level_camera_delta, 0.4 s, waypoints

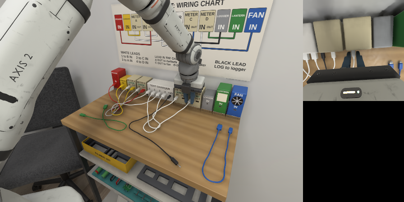R 149 346 594, 13 97 23, 86 1 -51, 16. Base. Camera 398, -2 50 87, 100 5 0

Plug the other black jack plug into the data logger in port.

R497484494500500500500 B500500500
